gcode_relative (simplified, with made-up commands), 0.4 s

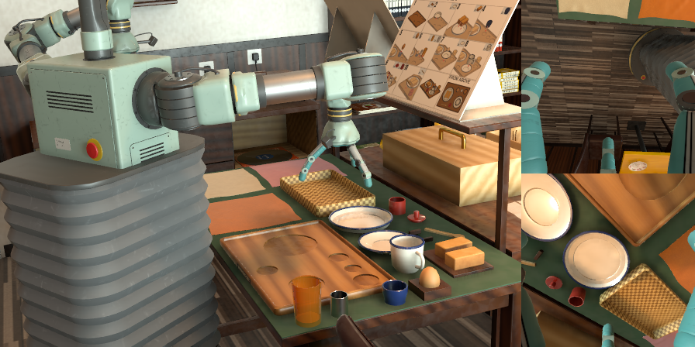R 497 -300 145, 0 0 -100, 33 94 0, 142, tips 0 -99 135, 86 49 136, -85 50 135. L 392 344 360, 0 0 -100, 0 -100 0, 142, tips 0 82 147, 71 -41 147, -71 -41 147. Base. Camera -961 -1205 702, 75 60 -30, 61 -79 -6

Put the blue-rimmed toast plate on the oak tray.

T1 G91 G1 X0.8 Y-2.9 Z-1.5
